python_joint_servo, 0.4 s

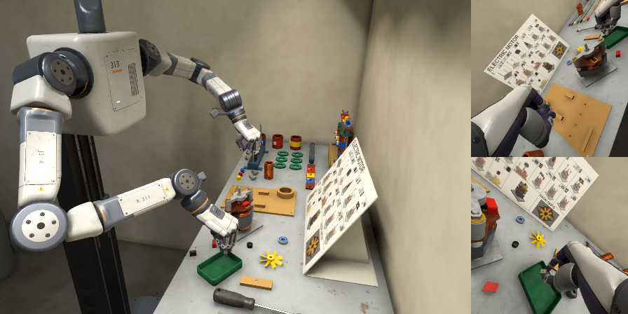R joints 19 40 -55 114 4 -70 62, 466 -155 67, 3 0 -100, 100 1 3, 0, tips 15 37 124, 16 56 126, 7 45 63, -10 42 56, -22 42 51. L joints 38 72 -63 124 48 -46 29, 441 250 167, -2 1 -100, -87 50 2, 0, tips 21 -44 81, 18 -47 124, 6 -44 75, -10 -40 66, -22 -39 59. Torso joints 904. Base. Camera 668 -846 644, -22 89 -39, 97 24 -1
right.servo_j([0.333, 0.697, -0.964, 1.986, 0.073, -1.222, 1.087])
right.gripper.move(0.000)
right.move_thumb(0.015, 0.037, 0.124)
right.move_index(0.016, 0.056, 0.126)
right.move_middle(0.007, 0.045, 0.063)
right.move_ring(-0.010, 0.042, 0.056)
right.move_little(-0.022, 0.042, 0.051)
left.servo_j([0.655, 1.265, -1.101, 2.168, 0.841, -0.800, 0.499])
left.gripper.move(0.000)
left.move_thumb(0.021, -0.044, 0.081)
left.move_index(0.018, -0.047, 0.124)
left.move_middle(0.006, -0.044, 0.075)
left.move_ring(-0.010, -0.040, 0.066)
left.move_little(-0.022, -0.039, 0.059)
torso.move(0.904)
base.move(0.000, 0.000, 0.000)

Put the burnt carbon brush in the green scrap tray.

right.servo_j([0.325, 0.692, -0.967, 1.965, 0.058, -1.202, 1.091])
right.move_thumb(0.019, 0.063, 0.113)
right.move_index(0.021, 0.030, 0.113)
right.move_ring(-0.010, 0.043, 0.056)
right.move_little(-0.021, 0.041, 0.051)
left.move_little(-0.022, -0.039, 0.060)
